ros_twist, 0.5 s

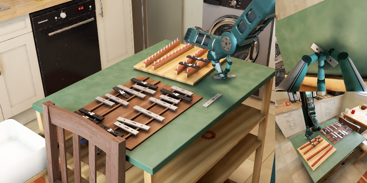R 482 -113 20, -14 -35 -93, 29 88 -38, 9, tips 0 6 145, 14 8 152, -14 8 152. Base. Camera -758 879 802, 80 -36 -48, -43 -90 -5

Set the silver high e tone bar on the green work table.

twist: {linear: {x: 0.000, y: 0.000, z: 0.000}, angular: {x: 0.00, y: 0.00, z: 0.00}}
gripper: {position: 0.033}
thumb: {thumb_x: 0.000, thumb_y: -0.042, thumb_z: 0.006}
index: {index_x: 0.040, index_y: 0.022, index_z: 0.017}
middle: {middle_x: -0.039, middle_y: 0.022, middle_z: 0.017}
cmd_vel: {linear: {x: 0.000, y: 0.000}, angular: {z: 0.000}}
